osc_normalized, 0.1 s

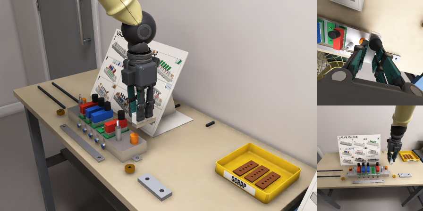R 571 -480 156, 0 0 -100, -14 -99 0, 21. Camera 17 -1045 570, 66 60 -45, 67 -74 0

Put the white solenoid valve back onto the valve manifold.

[-0.006, 0.136, 0.029, 0.000, 0.000, 0.000, 0.99]
